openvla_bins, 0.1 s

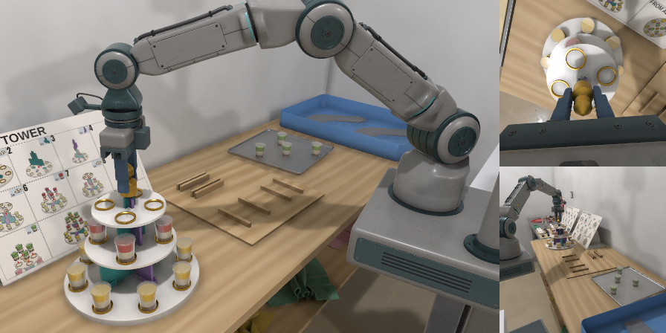R -237 29 832, -6 90 44, 10 -43 90, 32. Camera 630, 6 -90 -43

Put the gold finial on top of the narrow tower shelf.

128 130 129 128 128 128 52
